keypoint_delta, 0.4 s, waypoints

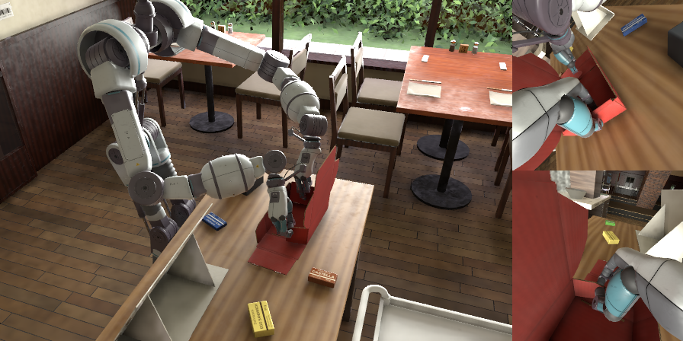R 107 1064 1236, 35 93 -12, -35 0 -94, 0, tips 24 50 132, 28 68 134, 9 56 79. L 187 1051 1481, 20 98 7, 39 -15 91, 3, tips 22 -53 151, 22 -98 154, 8 -55 89. Base. Camera 1111, -1 54 84, 100 1 0

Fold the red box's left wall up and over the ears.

R501502499501501505498501497t504518491i504482487m500500500 L514498519476508450478499459t500497500i500504500m500500499 B500500500
